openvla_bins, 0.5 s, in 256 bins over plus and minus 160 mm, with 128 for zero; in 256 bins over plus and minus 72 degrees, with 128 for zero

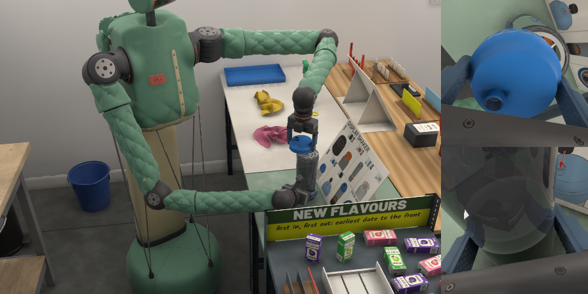R 359 180 2041, 58 -13 81, 80 29 -53, 79. L 324 -10 1933, 4 85 53, 82 28 -51, 94. Base. Camera 2074, -4 -85 -53

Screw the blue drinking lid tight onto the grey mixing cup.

128 128 128 128 128 128 170 148 147 130 128 128 128 200 128 128 128
